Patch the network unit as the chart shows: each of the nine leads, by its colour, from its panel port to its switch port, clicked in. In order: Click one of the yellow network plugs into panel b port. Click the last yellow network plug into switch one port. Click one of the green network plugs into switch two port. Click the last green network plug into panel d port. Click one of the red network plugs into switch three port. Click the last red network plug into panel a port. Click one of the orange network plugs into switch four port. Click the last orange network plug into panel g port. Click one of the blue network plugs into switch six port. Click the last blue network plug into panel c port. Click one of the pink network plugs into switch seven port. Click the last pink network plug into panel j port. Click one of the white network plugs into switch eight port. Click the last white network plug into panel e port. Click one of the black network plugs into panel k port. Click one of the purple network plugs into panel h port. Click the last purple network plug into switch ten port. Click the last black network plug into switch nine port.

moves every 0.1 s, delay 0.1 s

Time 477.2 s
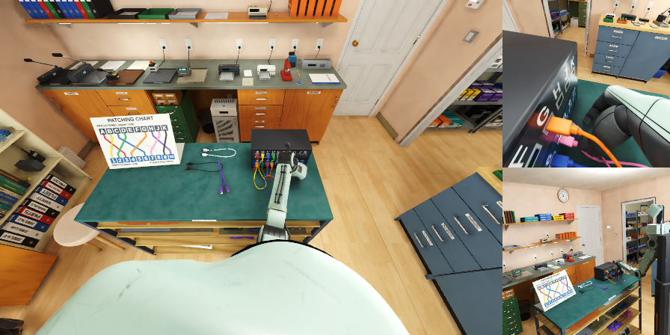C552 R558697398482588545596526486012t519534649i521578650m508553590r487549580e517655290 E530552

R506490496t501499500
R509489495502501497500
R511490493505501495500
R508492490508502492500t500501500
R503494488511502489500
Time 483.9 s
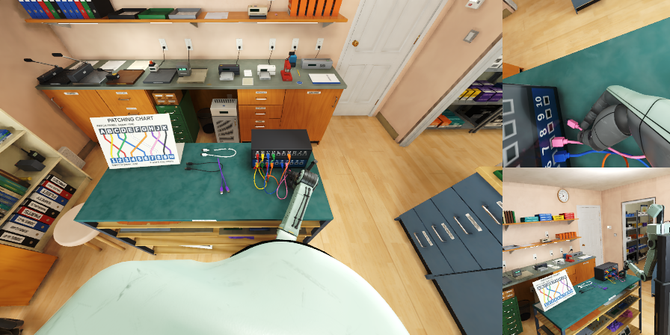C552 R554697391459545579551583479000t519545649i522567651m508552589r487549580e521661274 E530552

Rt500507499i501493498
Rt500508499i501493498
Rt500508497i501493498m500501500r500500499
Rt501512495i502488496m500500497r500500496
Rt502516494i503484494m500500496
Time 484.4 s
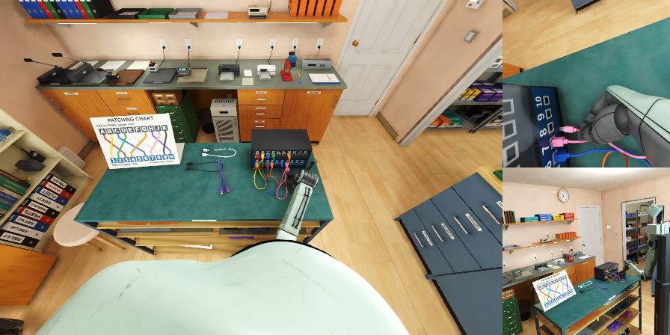C552 R554697391459545579551583479000t519548650i522564651m508552589r487549580e521661274 E530552

Rm500500496r500500496
Rm500500496r500500497
Rt500511497i501489497m500500496r500500497
Rt500508498i501493498m500500496r500500497
Rm500500496r500501497
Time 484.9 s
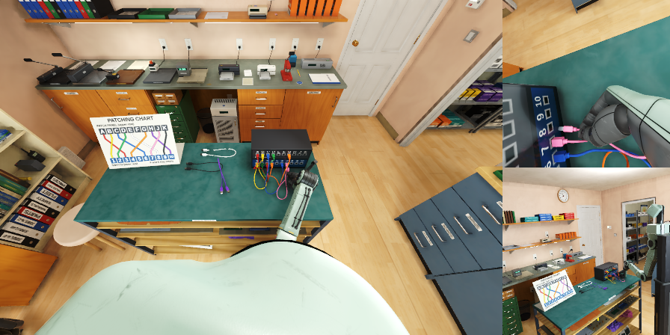C552 R554697391459545579551584479000t520549649i523563651m508552583r487549574e521661274 E530552

Rm500501497r500501497
Ri501492497r500501498
R501500499500499500500r500501499
R504499499500496500500
R508497498500493500500
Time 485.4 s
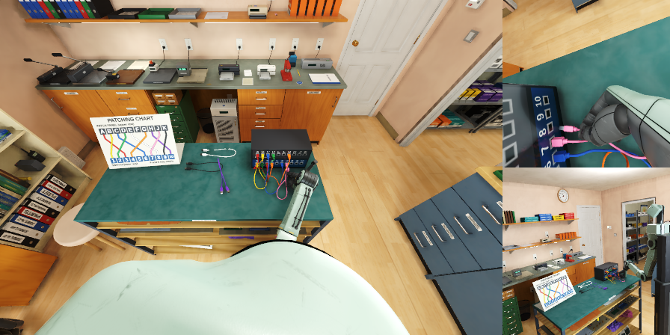C552 R554697391458545579551584480000t519549649i522564651m508553578r487550570e521661273 E530552

R511497497500491500500
R512497497500490500500
R512497497500490500500
R512498496500490500500
R513499497500490500500
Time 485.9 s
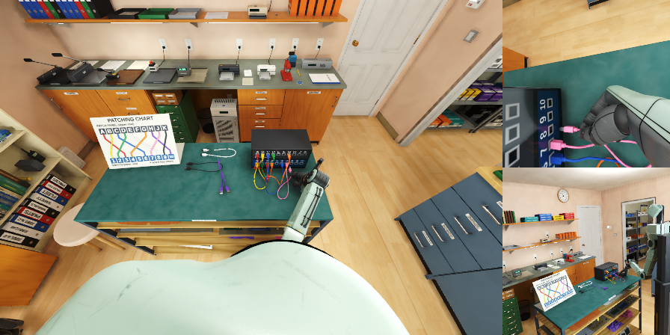C552 R559695389445545571553584488000t519549649i522564651m508553578r487550570e526659277 E530552

R512500497499489500500
R512500497500489500500
R512500497500490500500
R512499498500490500500
R512500497499490500500
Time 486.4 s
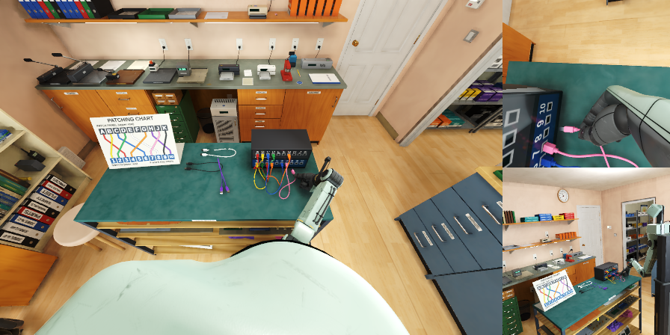C552 R565695387432545559555584499000t519549649i522564651m508553578r487550570e534655281 E530552

R511500497500490500500
R509501498500492499500
R507502498500494499500
R504502499500496500500
hold
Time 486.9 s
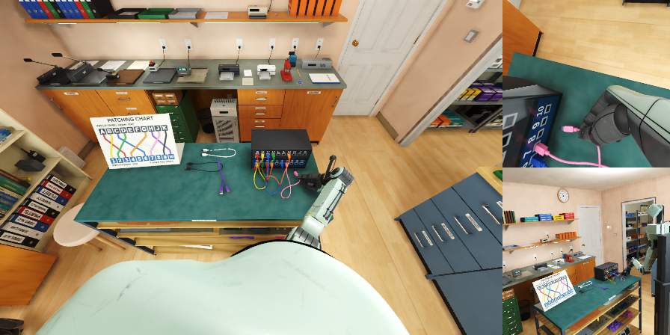C552 R570696385424545546554584508000t519549649i522564651m508553578r487550570e541651286 E530552

hold
hold
R500500500501500497500
R500500500502500494500
R499500500504500491500
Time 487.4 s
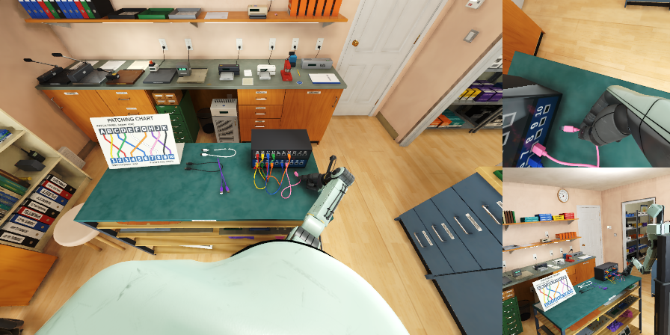C552 R570696385424547546556582510000t519549649i522564651m508553578r487550570e541651286 E530552

R498501499505500489500
R497501499506500487500t501509497i501491497
R498501499507500486500
R498501499507500487500
R498501499505500489500t501508498
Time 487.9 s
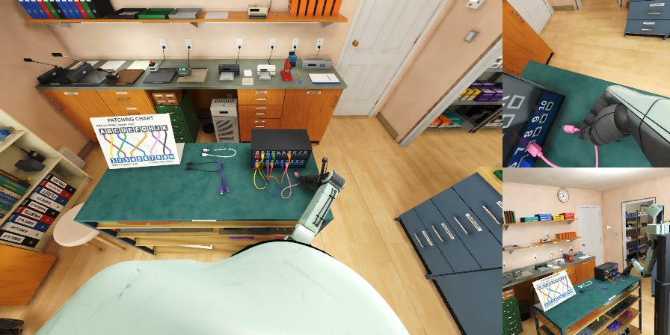C552 R570697385436558551574565518000t519549649i522564651m508553578r487551570e533657279 E530552

R499501500504500492500
R499500500503500495500
R499500500502500497500
R500500500
hold
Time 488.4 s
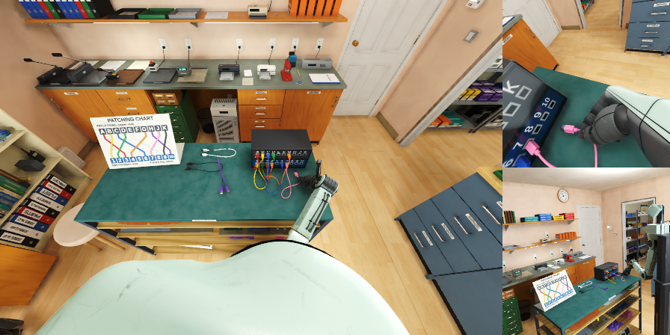C552 R570697385443562554581555522000t519549649i522564651m508553578r487551570e528660274 E530552

hold
Rm500500501
Rt501503498i501496499m500500503r500499502
Rt501494499i500505500m500500507r500499506
Rt501488499i499511499m500500507r500499507
Rt500488499i498512499m500500507r500499507
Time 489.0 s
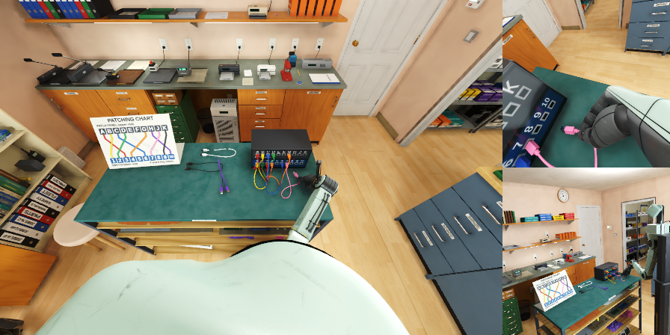C552 R570697385443562554581555522000t520546649i522566650m508553584r487549574e528660274 E530552

Rt500492500m500499504
Rm500500502
Rm500500501r500500501
hold
Rt500501500
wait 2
R500499500
R504494500
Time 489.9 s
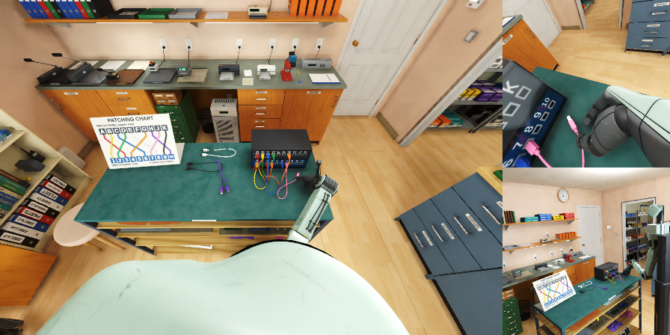C552 R570697385443562554581555522009t520537649i521576650m508553589r487549580e528660274 E530552

R507488500500500499500
R506486499501500496500
R503488497503501492500
R499492495504501488500
R495494495505500486500
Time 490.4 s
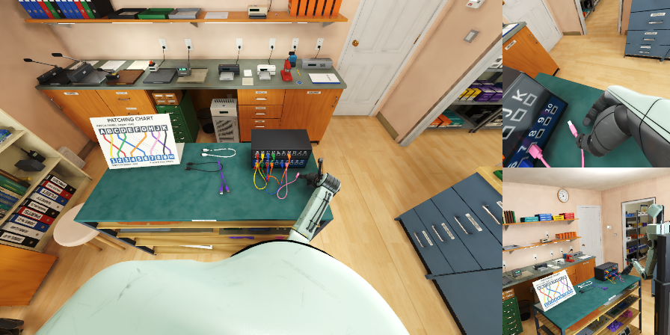C552 R572692384448564556584549522009t520537649i521576650m508553589r487549580e527660273 E530552

R495495495506500484500
R496496494506501484500
R495496494506501485500
R495495495506500485500
R496496496505500487500
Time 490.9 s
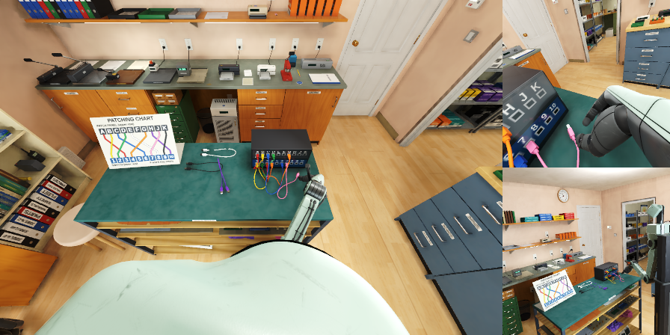C552 R571690381468571563595520525009t520537649i521576650m508553589r487549580e517665262 E530552

R496497496504501490500
R497498497503501492500
R498499498502500494500
hold
hold
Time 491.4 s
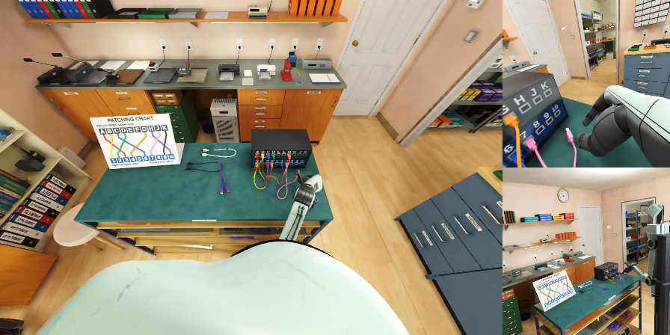C552 R570688380482571568597500525009t520537649i521576650m508553589r487549580e512666255 E530552

hold
R500501502501503500500t500498500i500502500
R500502504501506501500
R499504506500509501500
R499504507500511501500
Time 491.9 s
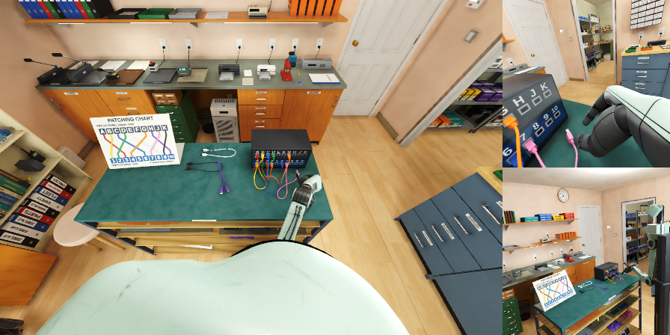C552 R570688381485570569598500521011t520535649i521577650m508553589r487549580e512666256 E530552

R499505508500512502500
R499504509500513502500
R498505509500514501500
R498504510500513501500
R498505510500513502500
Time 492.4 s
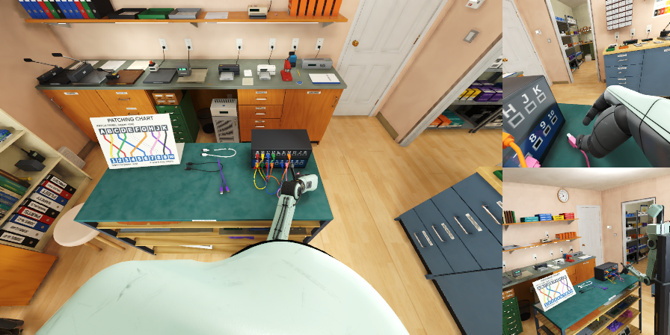C552 R570691385500570571600503497011t520535649i521578650m508553589r487549580e512665261 E530552

R499505509500513502500
R499505509499513501500
R498505510500513501500
R496508510500511501500
R494512508500508501500
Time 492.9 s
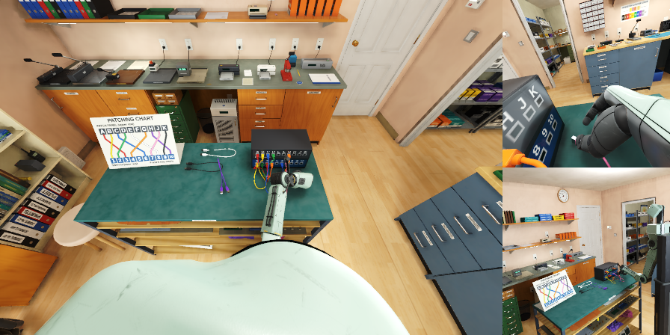C552 R570694390516570570596506472011t520535649i521578650m508553589r487549580e512663272 E530552

R493514506500504501500
R493514503
R496509501
hold
hold
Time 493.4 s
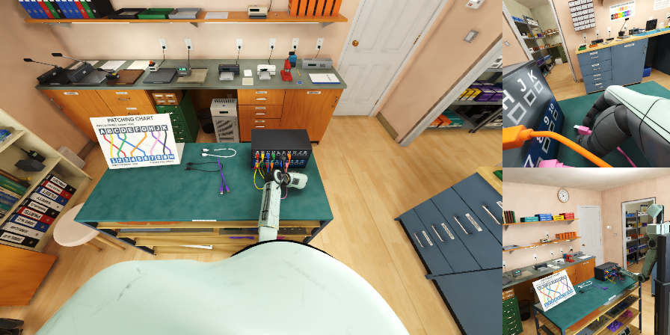C552 R567700393520570569594507465011t520535649i521578650m508553589r487549580e511661277 E530552

hold
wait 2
R500501499
R501501499
hold
Ri499500501
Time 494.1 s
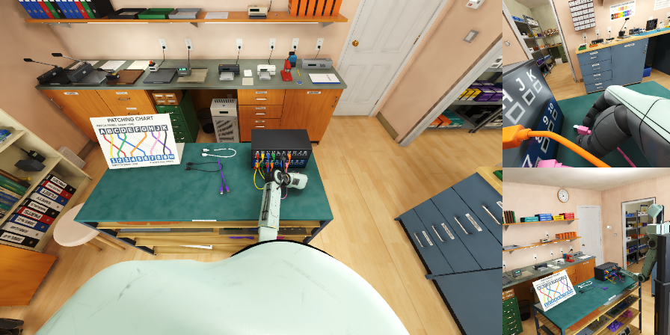C552 R567700393520570569594507465011t520535649i521578650m508553589r487549580e511661277 E530552

hold
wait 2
Rt500501500i500497500
Rt500504500i501494500
Ri501493500
R500501500t500504500i501493500
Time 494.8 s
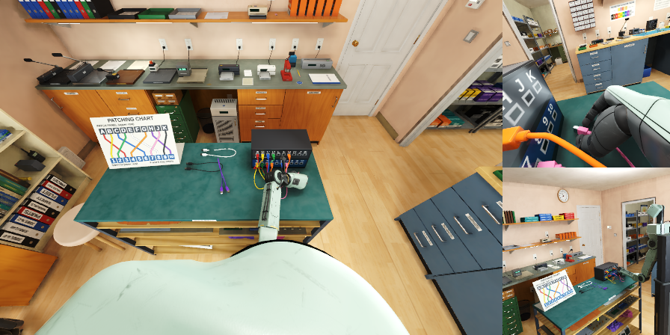C552 R567700393520570569594507465008t520536648i521574651m508553589r487549580e511661277 E530552

Rt500504500i501494500
Rt500504500i501493500
Rt500501500i500496499
Rt501506498i501493497m500500498r500500498
Rt501507498i501493497m500500496r500500496
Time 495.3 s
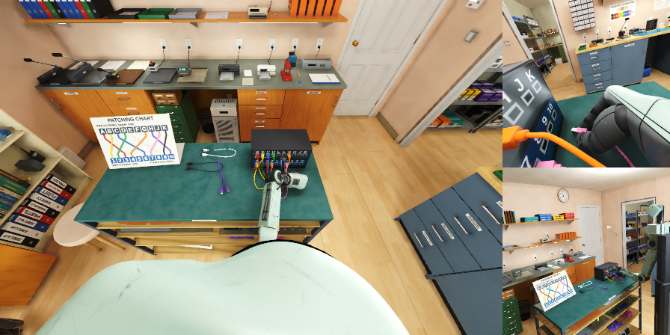C552 R567700393520570569594507465002t519539649i522567652m508553589r487549580e511661277 E530552

Ri500498498
Rm500500496r500500496
Rt501508498m500500496r500500497
Rt501506498m500500496r500500497
R500499500i501495498m500500496r500501497
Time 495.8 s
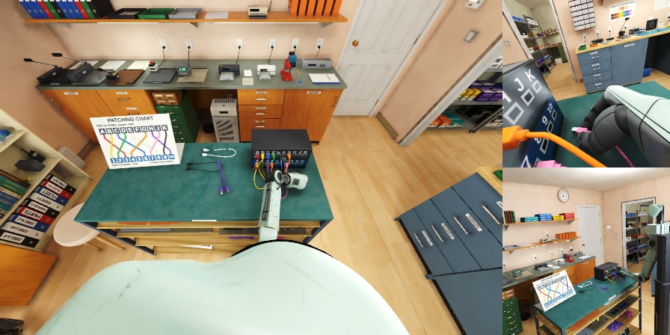C552 R567700393520570569594507465001t519540649i522567650m508553583r487549574e511661277 E530552

R503493500500500501500
R505488500500500502500
R505489499501500506500t501504499m500500499r500501499
R504493498501499510500
R504494498501498513500
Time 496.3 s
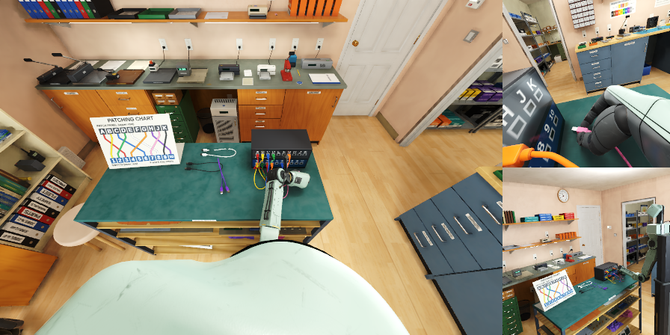C552 R569697393517571569593512465001t519540648i522567650m508553580r487550571e512661277 E530552

R503495498502498514500
R503496498502498514500
R503496497502497514500t502505499i501494499
R503495498502497514500t502507498i501493498m500501499r500501499
R503496498502498515500t501505499i500494498m500501498r500501498
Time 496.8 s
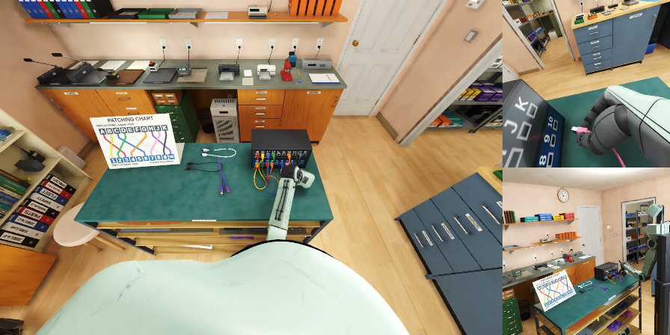C552 R570694391496570572588537470001t520540648i522567650m508553579r487550570e517661276 E530552

R503496498502498515500i501494498
R503496498502498514500
R503496498501497514500t501507498i501493498
R503496497501497514500t501505499i500495499
R503496498502498514500t501507498i500494498
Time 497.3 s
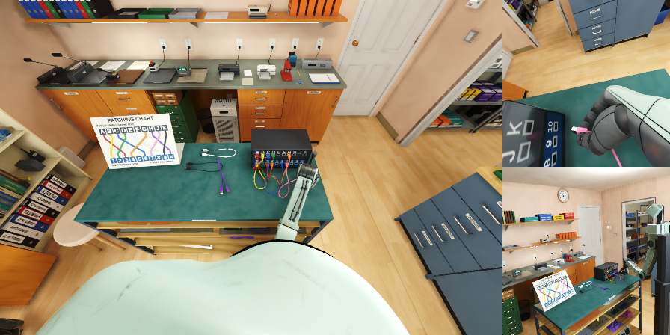C552 R570692390474563573576561475001t520540648i522567650m508554577r487551569e523660278 E530552

R503497498502498514500t501505499i501495498
R502497498502498515500t501506499i501494498
R503497498502498515500
R503497497502497514500i501495498m500500501r500499501
R503497497502497514500t502505498
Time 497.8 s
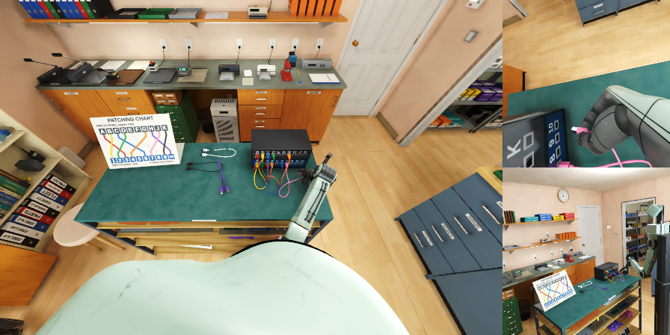C552 R571689390456550575557580480001t520540649i522567650m508554577r487551569e530657280 E530552

R503497498502498514500
R502497498501498514500t502506498i501494498
R502497498501497514500t501505499i500495499
R502497498502497514500
R502498498502498515500t501506499i501493498
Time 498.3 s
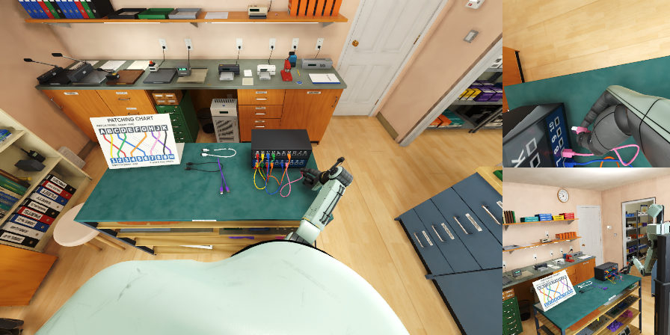C552 R571687388441533574534593485001t520540648i522567650m508554578r487550569e538654282 E530552

R502497498502498515500t501505499i501495498
R502497498502498514500
R502497498502498514500
R500495500502498514500
R499490502502498512500
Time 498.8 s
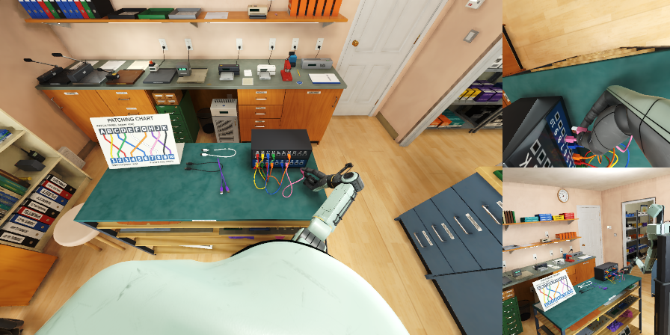C552 R571685387432512572507599490001t520540648i522567650m508554578r487550569e545650284 E530552

R496482507501498507500
R494476511500499503500
R494478511
R495484508
R498491504
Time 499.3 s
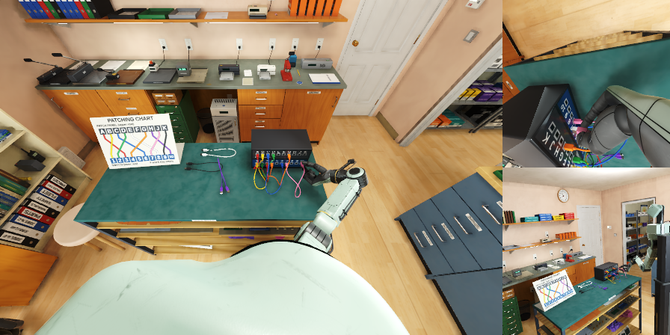C552 R569675391429502571494600492001t520540648i522567650m508554578r487550569e549646288 E530552

R500497501
hold
hold
hold
hold
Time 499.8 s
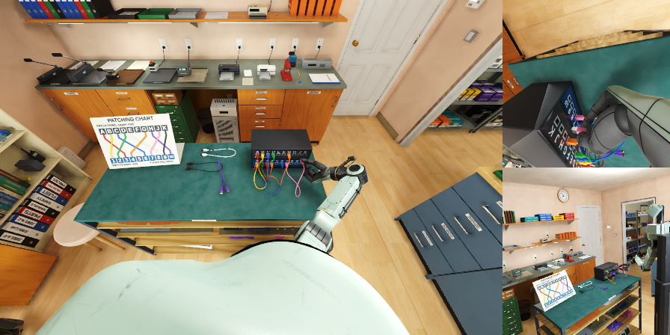C552 R569672392429502571494600492001t520540648i522567650m508554578r487550569e549645289 E530552

hold
hold
hold
hold
hold
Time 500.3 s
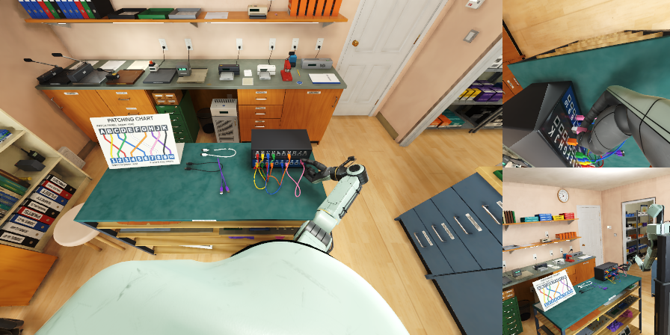C552 R569672392429502571494600492001t520540648i522567650m508554578r487550569e549646289 E530552

hold
R500500507501499498500t502507498i501494498
R500501514502498497500t502508498i501492498m500500499r500501499
R500501515503498497500
R499501513503498497500t501509497i501490497m500500498
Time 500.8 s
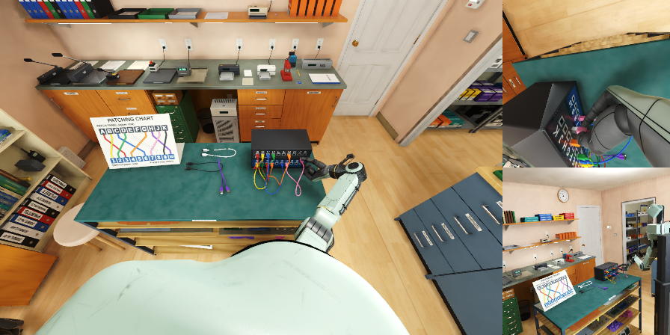C552 R569673396428502569497600494001t520541648i522567650m508554578r487551569e550644291 E530552

R499500509t501508498i501491497r500500499
R500499506
R500499504t502508498
R500500503
R500500503
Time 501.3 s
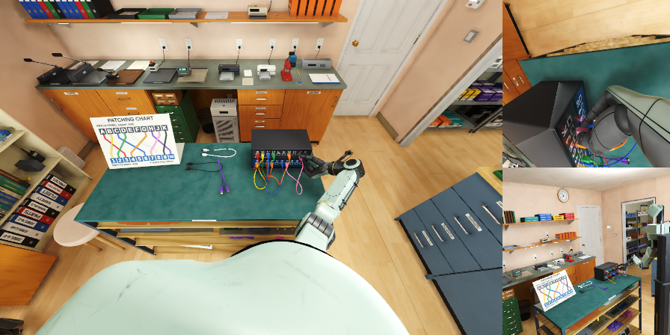C552 R568673400427502568499600496001t520541648i522567650m508554576r487551568e551641294 E530552

R499499503
R499499503
R499499504t502509498
Rt502511497i502489496
Rt502513496i502486495
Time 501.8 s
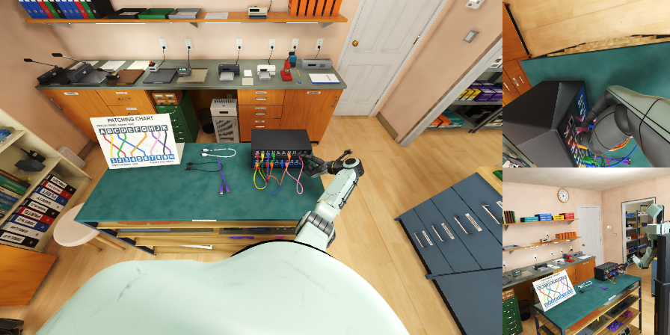C552 R568673401427502568499600496000t519541648i522567650m508554576r487551568e551640295 E530552

Rt503515495i503484494
Rt503516494i503482493
Rt504518494i504480492
hold
hold
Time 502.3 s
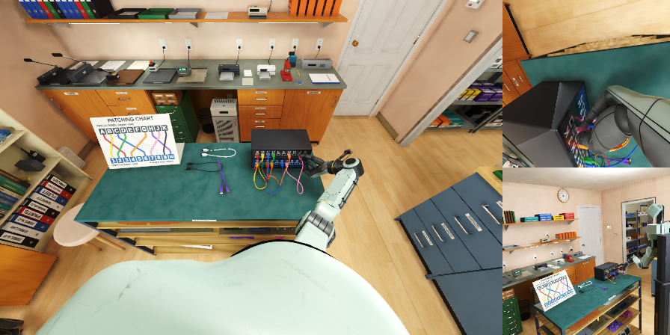C552 R568673401427503568500600496000t520542648i523567650m508554576r487551568e551640295 E530552

R499498504
R499498505
R499498505t502517494i502478491
R499498505
hold
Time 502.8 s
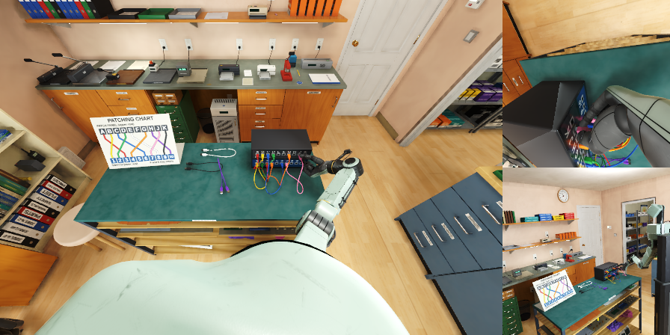C552 R568673402427503568499600495000t520543647i526567651m508554576r487551568e551640296 E530552

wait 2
R500498504
R500498503
R500498501
R500499500
hold
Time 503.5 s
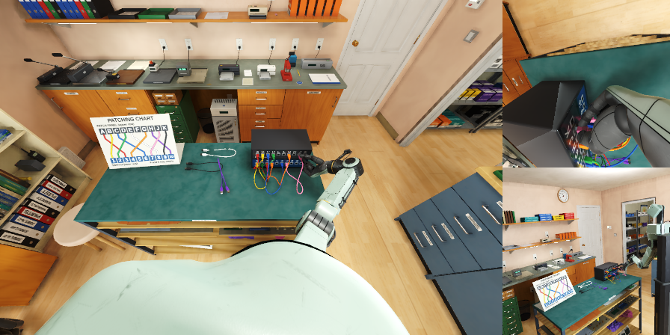C552 R568673402427503568499600495000t520543647i528567651m508554576r487551568e551640296 E530552

hold
Rt501516495i497479491
Rt501508497i497487494m500499504r500499504
R500499500t500499500i496502498m500498509r500499506
Rt501495501i498508500m500499508r500496509
Rt502494501i498509500m500500508r500498508
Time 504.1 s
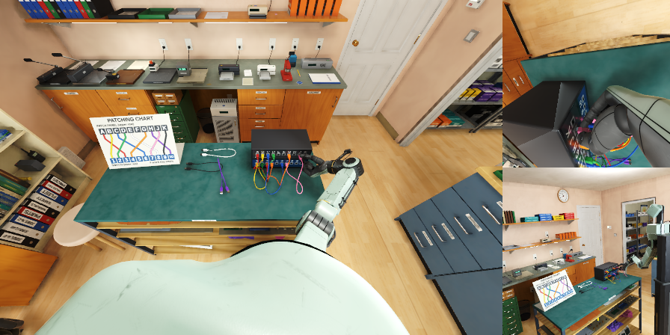C552 R568673402427502568499600496000t518541647i523568650m508552581r487550571e551640295 E530552

Rt501495501i498507500m500500503
Rt500498500i499502500m500500503
Rm500500502
Ri500499500
hold
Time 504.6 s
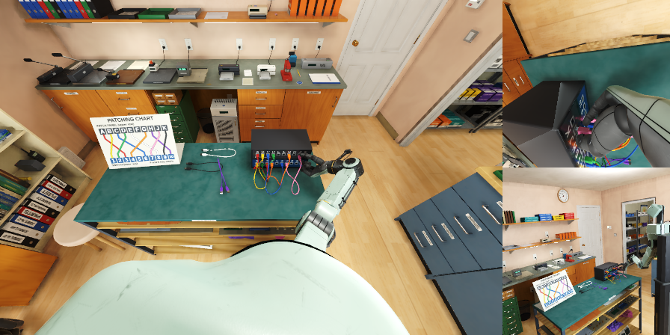C552 R568673402427502568500600496009t519536648i521577650m508552589r487548579e551640295 E530552

R500499500499500500500
R499499499497501500500
R499498499495502499500
R499498498494503499500
R499497497493503499500
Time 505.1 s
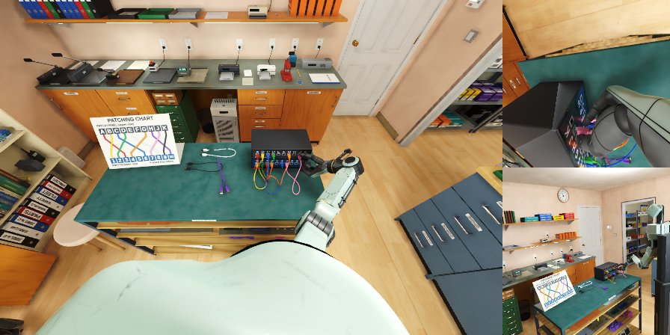C552 R568673401428506569500600492009t519536648i521576650m508552589r487548579e550640295 E530552

R499498498494502500500
R500498499496501500500
hold
hold
hold
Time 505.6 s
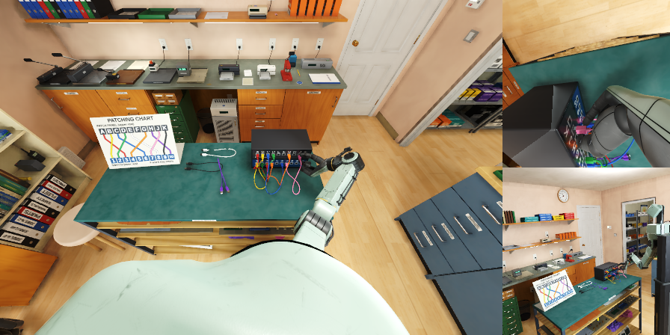C552 R568672400431513571500598483009t519536648i521576650m508552589r487548579e550640296 E530552

Rt500501500i500498500
Rt500504500i500496500
hold
Rt500503500i500498500
Rt500503500i500501500
Rt500503500
